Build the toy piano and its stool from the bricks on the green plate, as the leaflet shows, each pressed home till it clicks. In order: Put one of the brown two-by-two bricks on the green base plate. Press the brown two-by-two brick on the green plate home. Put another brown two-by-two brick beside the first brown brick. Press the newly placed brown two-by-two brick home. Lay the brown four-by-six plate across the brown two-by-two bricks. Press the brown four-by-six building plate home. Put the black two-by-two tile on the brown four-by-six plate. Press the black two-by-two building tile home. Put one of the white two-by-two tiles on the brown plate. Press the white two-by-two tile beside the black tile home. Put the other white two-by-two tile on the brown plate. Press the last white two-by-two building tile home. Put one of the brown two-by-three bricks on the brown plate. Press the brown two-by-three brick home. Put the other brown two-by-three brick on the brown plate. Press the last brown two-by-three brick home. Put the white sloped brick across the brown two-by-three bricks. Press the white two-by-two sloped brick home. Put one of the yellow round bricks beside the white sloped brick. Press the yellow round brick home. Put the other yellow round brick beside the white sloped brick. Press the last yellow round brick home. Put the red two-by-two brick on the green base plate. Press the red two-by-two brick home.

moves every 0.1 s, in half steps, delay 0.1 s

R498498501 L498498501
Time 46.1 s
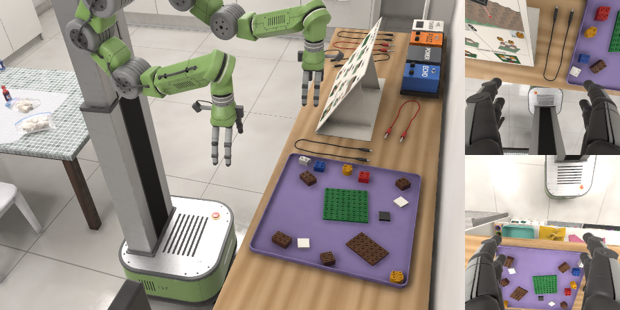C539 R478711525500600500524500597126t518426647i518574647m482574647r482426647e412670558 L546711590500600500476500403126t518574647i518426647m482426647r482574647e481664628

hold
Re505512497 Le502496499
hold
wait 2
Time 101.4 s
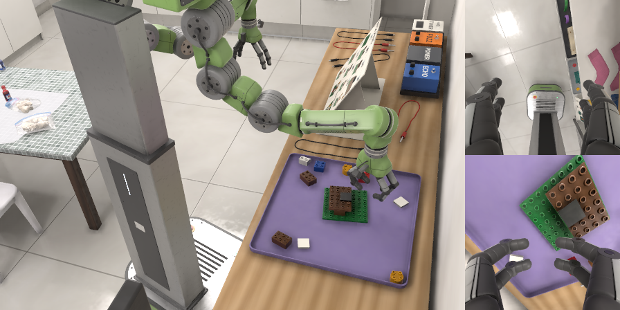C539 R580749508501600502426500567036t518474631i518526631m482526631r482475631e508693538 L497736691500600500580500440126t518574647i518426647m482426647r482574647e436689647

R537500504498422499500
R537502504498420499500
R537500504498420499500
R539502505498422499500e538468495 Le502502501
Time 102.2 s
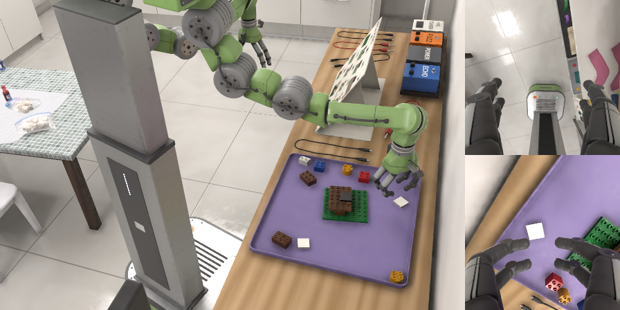C539 R598751510499600500409499458035t518475631i518526631m482526631r482475631e525682535 L497736691500600500580500440126t518574647i518426647m482426647r482574647e436689647

R504510500499484497500
hold
hold
R497498501500500500500
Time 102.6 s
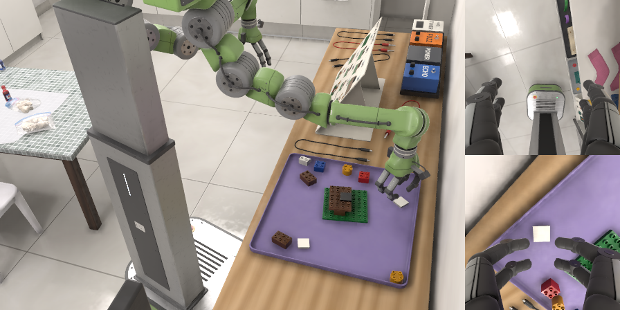C539 R599753510500600500414500449035t518475631i518526631m482526631r482475631e526681535 L497736691500600500580500440126t518574647i518426647m482426647r482574647e436689647

hold
hold
hold
R498506499
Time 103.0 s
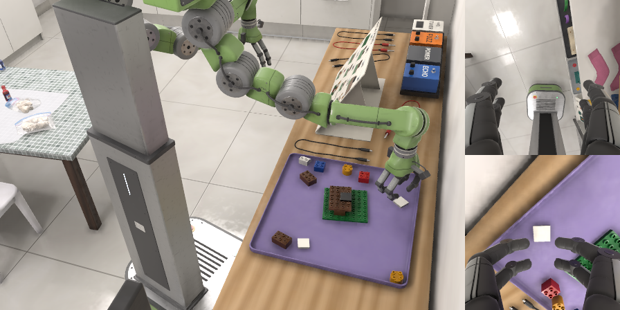C539 R599753510500600500414500448035t518475631i518526631m482526631r482475631e527681535 L497736691500600500580500440126t518574647i518426647m482426647r482574647e436689647

R498516499
R498526499
R500530500
R499528502
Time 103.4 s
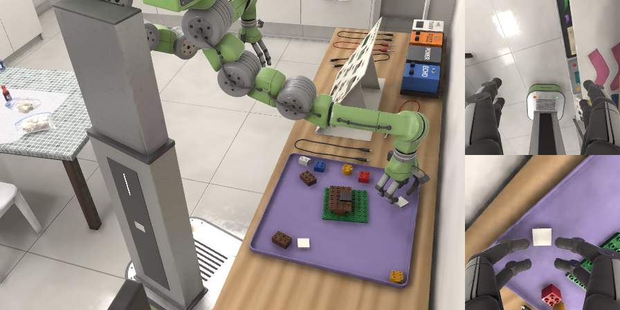C539 R599758510500600500414500448035t518475631i518526631m482526631r482475631e527682535 L497736691500600500580500440126t518574647i518426647m482426647r482574647e436689647

R497520501
R497510501
hold
hold
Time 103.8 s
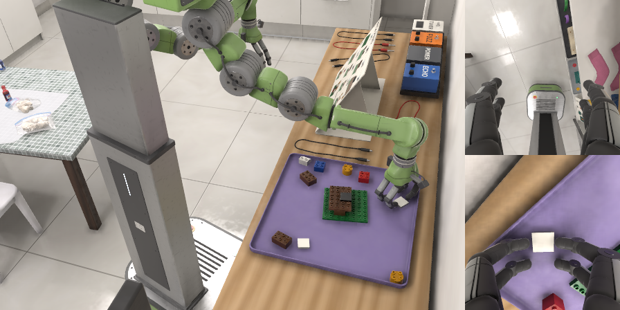C539 R600762510500600500414500448035t518475631i518526631m482526631r482475631e528682535 L497736691500600500580500440126t518574647i518426647m482426647r482574647e436689647

Rt500502500i500497500m500497500r500503500
Rt500505500i500495500m500495500r500505500
Ri500495500m500495500r500505500
Ri500495500m500495500r500505500
Rt500498500i500499500m500495500r500505500
Rt500498499i500498499m500499499r500502499
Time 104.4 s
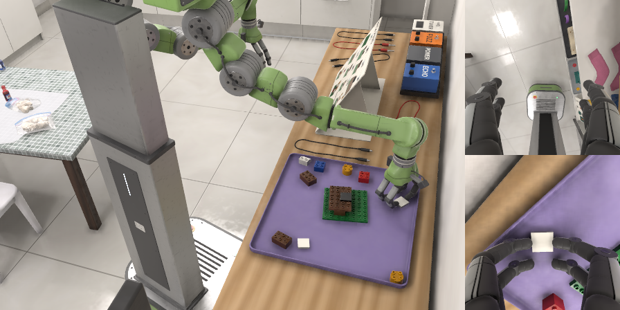C539 R600762510500600500414500449027t518478631i518522631m482521631r482480631e528682535 L497736691500600500580500440126t518574647i518426647m482426647r482574647e436689647

Rt500501498i500495498m500497498r500504498
Ri500495498m500497498
Rt500504499i500494498m500495498r500505498
Rt500504500
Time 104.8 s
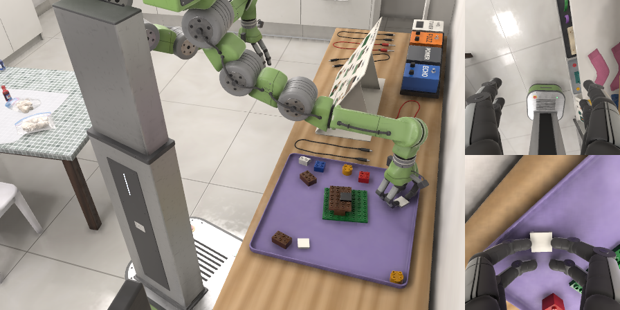C539 R600762510500600500414500449026t518478630i518520630m482517629r482484629e528682535 L497736691500600500580500440126t518574647i518426647m482426647r482574647e436689647

Ri500494498m500497499
Rt500505498i500492497m500497499r500503499
Rt500505498
R496498500
R496494500
R493486500500502500500
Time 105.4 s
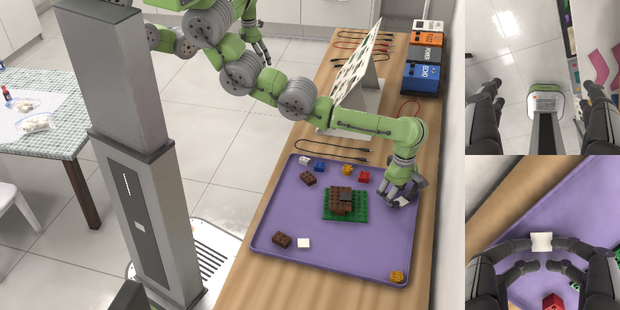C539 R600762510500600500414500449025t518478630i518520630m482512628r482489628e528682535 L497736691500600500580500440126t518574647i518426647m482426647r482574647e436689647

R481474505500510500500
R459464510500522500500
R426458518500540500500
R401456525500556500500
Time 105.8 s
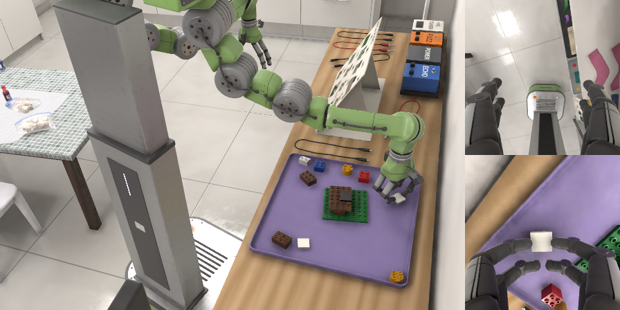C539 R596757511500600500410500456025t518478631i518520630m482512628r482489628e523685536 L497736691500600500580500440126t518574647i518426647m482426647r482574647e436689647

R392458528500562500500
R392462528502562501500
R408478524501554503500
R430496519501542503500
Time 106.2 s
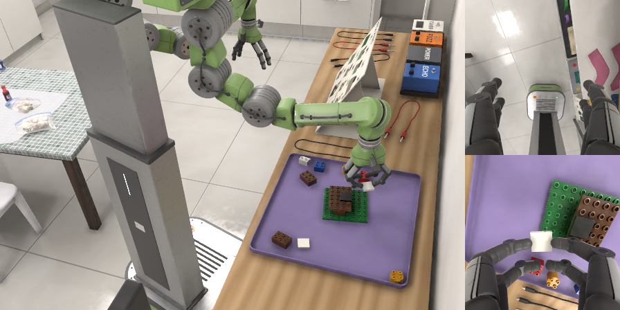C539 R574748517501600500400501497025t518478631i518520630m482512628r482489628e501693544 L497736691500600500580500440126t518574647i518426647m482426647r482574647e436689647

R459514510501524503500
R482524503501510503500
R493518500502504501500
hold
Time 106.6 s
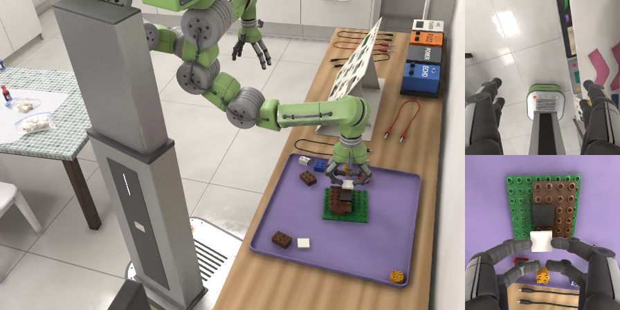C539 R564750520500600499402500518025t518478631i518520630m482512628r482489628e492696547 L497736691500600500580500440126t518574647i518426647m482426647r482574647e436689647

hold
hold
hold
hold
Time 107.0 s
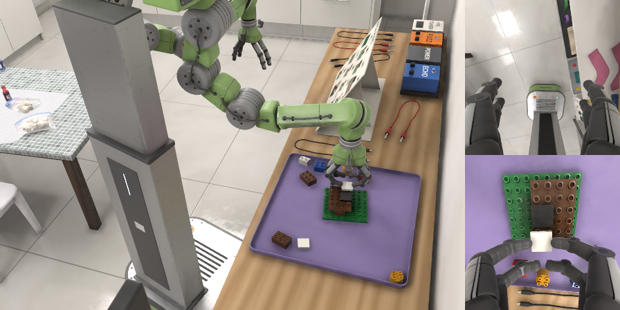C539 R564751520500600500402500519025t518478631i518520630m482512628r482489628e492696547 L497736691500600500580500440126t518574647i518426647m482426647r482574647e436689647

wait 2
R497500498
R495502497
R493504496500502500500
R495504497
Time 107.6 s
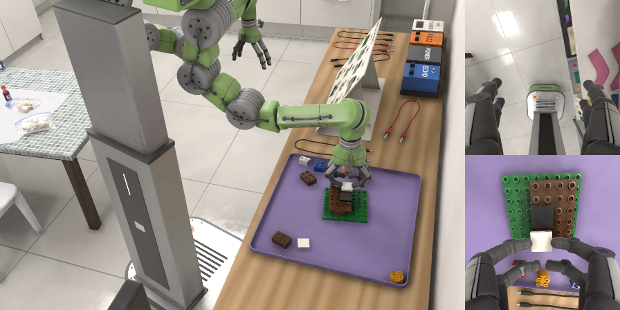C539 R564751520500600500402500519025t518478631i518520630m482512628r482489628e492696547 L497736691500600500580500440126t518574647i518426647m482426647r482574647e436689647

R497502498
R497500498
R497500498
R498502499
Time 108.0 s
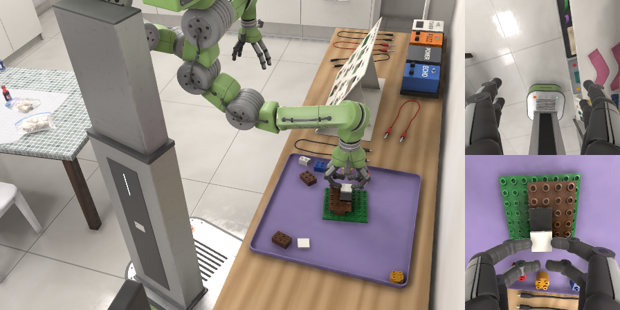C539 R563752519500600500402500519025t518478631i518520630m482512628r482489628e491696547 L497736691500600500580500440126t518574647i518426647m482426647r482574647e436689647

R498502499
R498502499
hold
hold
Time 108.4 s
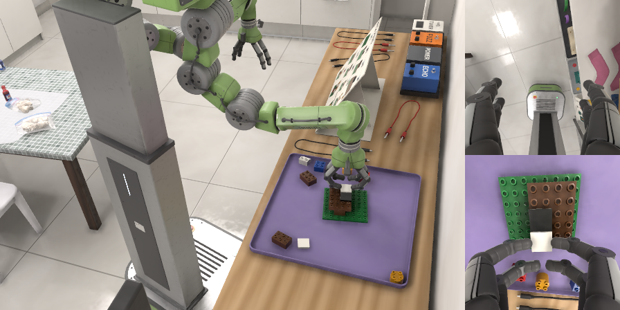C539 R563753519500600500402500520025t518478630i518520630m482512628r482489628e491696547 L497736691500600500580500440126t518574647i518426647m482426647r482574647e436689647

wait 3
Rt500502499i500496499
R498500499t500501500i500499500
R498498499t500499500i500501500m500501500r500499500
Rt500498500i500502500m500502500r500498500
R496494500503500499500t500497500i500503500m500503500r500497500
R495488501505498499500t500496500i500504500m500504500r500496500
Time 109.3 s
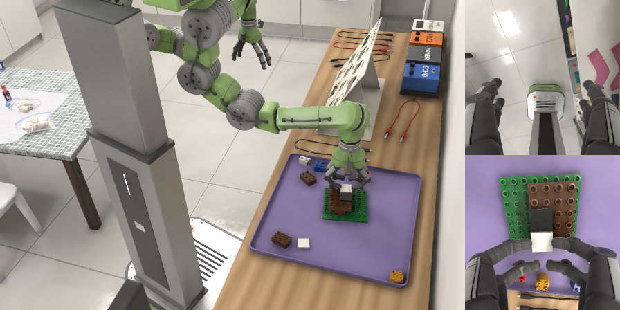C539 R563753519500600500402500519028t518477630i518521631m482513628r482488628e492696547 L497736691500600500580500440126t518574647i518426647m482426647r482574647e436689647

R495486501507498500500t500496500i500505500m500510501r500489501
R496488500505500499500t500507500i500497500m500500503r500500503
R496494500504500498500t500510500i500490500
Ri500488500m500497502r500503502
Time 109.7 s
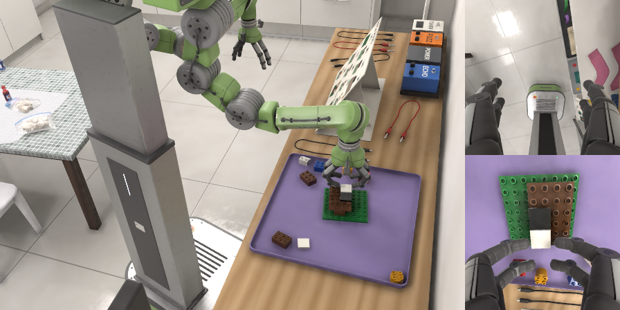C539 R563750519501600504402500519030t518478631i518523631m482518629r482482630e491696546 L497736691500600500580500440126t518574647i518426647m482426647r482574647e436689647

R497500501t500506500i500495500m500496500r500504500
Ri500495500m500496500r500503500
R498502499
R498502499t500502500
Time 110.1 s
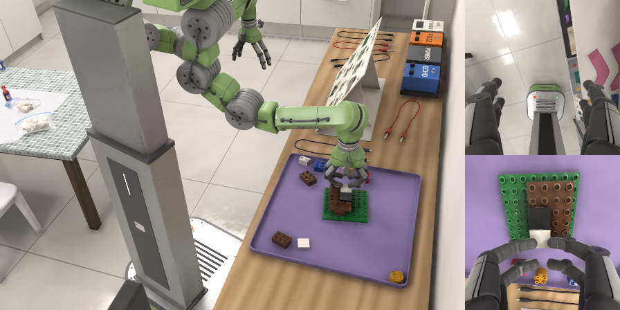C539 R563751519501600505402500519012t518486631i518514631m482513630r482487631e491696546 L497736691500600500580500440126t518574647i518426647m482426647r482574647e436689647

R497506501t500501499i500497498m500497498r500504498
R497510501t500501500i500499500m500500501r500501500
R496514500t500500499i500498499m500498499r500502499
R496518500t500501501i500501501m500501501r500498501
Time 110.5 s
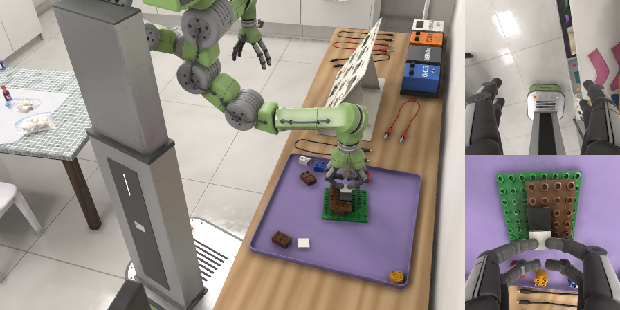C539 R563752519501600505402500519007t518488629i518511630m482511630r482489630e491696546 L497736691500600500580500440126t518574647i518426647m482426647r482574647e436689647

R496522500
R496524500t501500503
R493530500i500502503
R493534500t501498504i500502504
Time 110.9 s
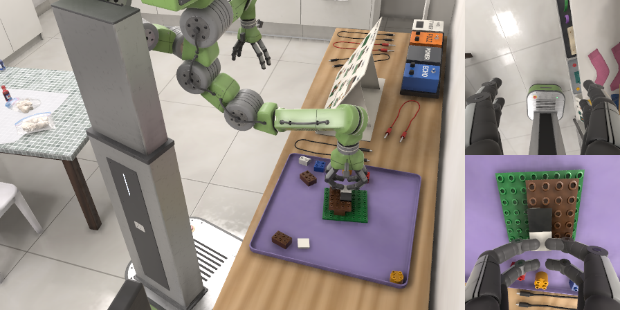C539 R563753519502600503402502519005t518490628i518511628m482512630r482488631e491697546 L497736692500600500580500440126t518574647i518426647m482426647r482574647e436689647

R493534500t500497504i500503504m500499500r500501500
R493536500t500499502i500500502m500496498r500504498
Rt500501501i500497501m500494497r500507497
R493536500
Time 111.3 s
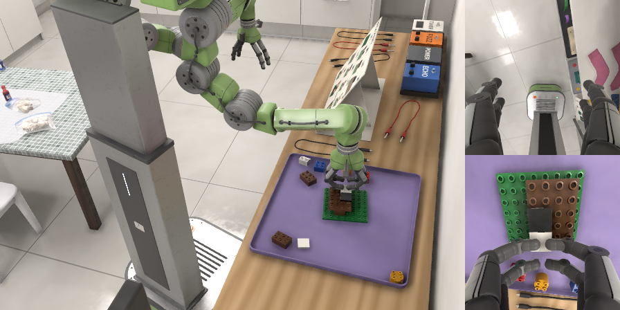C539 R563754519503600502402502519005t519490626i518512626m482510630r482490630e491697546 L496736692500600500580500440126t518574647i518426647m482426647r482574647e436689647

hold
hold
R490530501507500504500
hold
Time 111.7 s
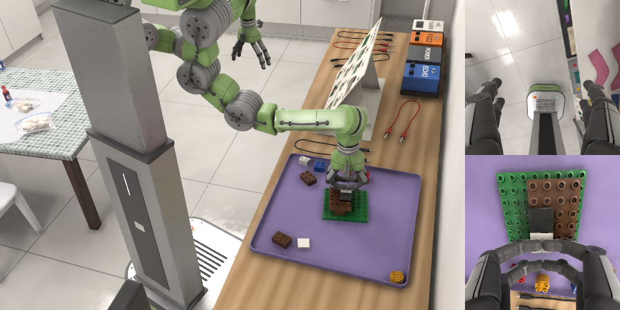C539 R563754519503600502402502519000t519492624i518507624m482507628r482493628e491697546 L497736692500600500580500440126t518574647i518426647m482426647r482574647e436689647

Rt500498505i500502505m500499500r500500499
R490528501
R490518501m500500499r500499500
R491502499i500503505m500501500
R488478493505506503500t500494505i500507505m500505501r500496501
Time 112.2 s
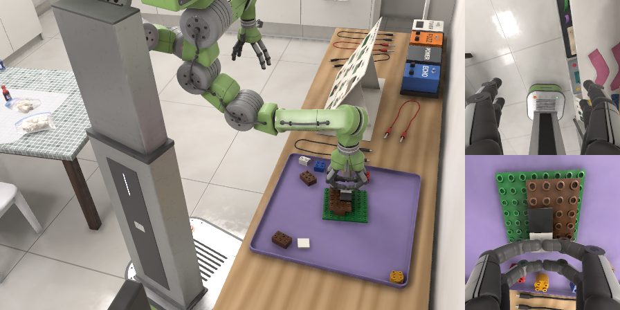C539 R563754519502600503402501518000t519492625i518507625m482507628r482492628e491697546 L497736692500600500580500440126t518574647i518426647m482426647r482574647e436689647

R484458484502516501500t500488506i500513504m500512502r500488502
R469460458500536500500t500485503i500516502m500517502r500483502
R450482435500558500500t500488502i500513502
R442498421499570502500r500491501
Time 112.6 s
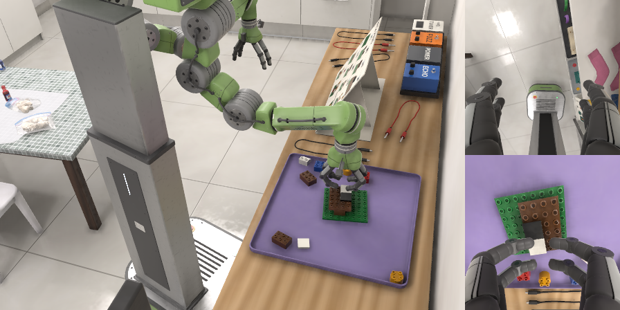C539 R558748513501600504407500537025t519479631i518520630m482519630r482481630e490696545 L497736691500600500580500440126t518574647i518426647m482426647r482574647e436689647

R443504417497574501500
R443504417497574501500t500499499
R442506418498574503500t500500499
R443504417498574503500
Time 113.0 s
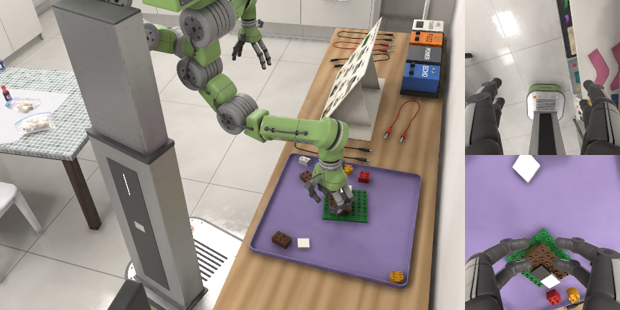C539 R546749495503600502441500581035t519474631i518525631m482525630r482475631e486697543 L497736691500600500580500440126t518574647i518426647m482426647r482574647e436689647

R443504417498572503500
R446506423498568503500
R452508432498560503500
R467514454499542502500
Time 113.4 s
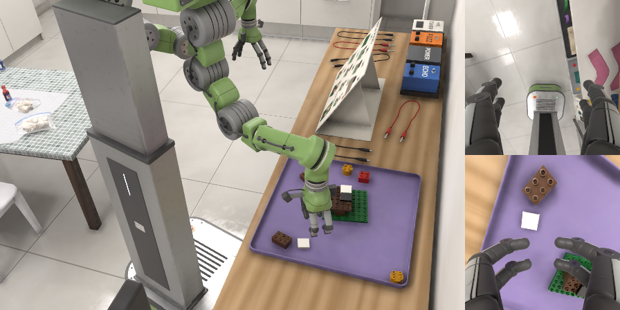C539 R534750478501600500491500600035t519474631i518525631m482525630r482475631e486698537 L497736691500600500580500440126t518574647i518426647m482426647r482574647e436689647

R482516475499522502500
R492512490
hold
R499498502498500499500
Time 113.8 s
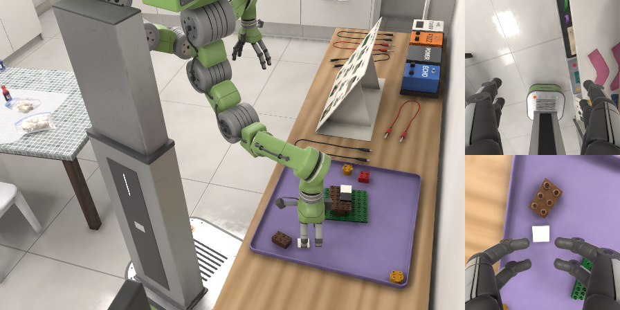C539 R531753473500600500506500600035t519474631i518525631m482525630r482475631e486699534 L497736691500600500580500440126t518574647i518426647m482426647r482574647e436689647

hold
R498500499500500500500
hold
hold
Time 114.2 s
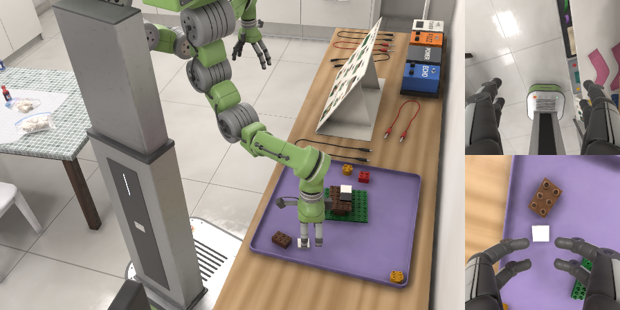C539 R531753473500600500506500600035t519474631i518525631m482525630r482475631e486699534 L497736691500600500580500440126t518574647i518426647m482426647r482574647e436689647

R497498501
R497500501
R498508499
R499518497
R499524497
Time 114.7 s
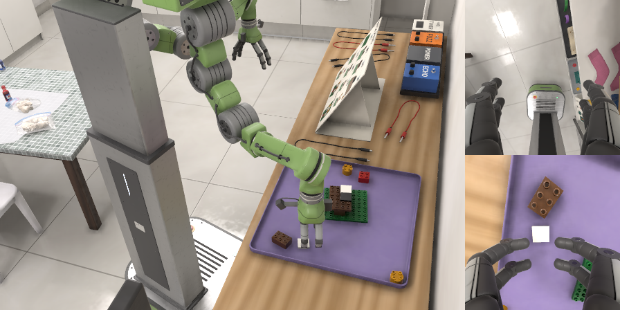C539 R531754473500600500506500600035t519474631i518525631m482525630r482475631e486700534 L497736691500600500580500440126t518574647i518426647m482426647r482574647e436689647

R499516497
R498506499
hold
hold
R497498501
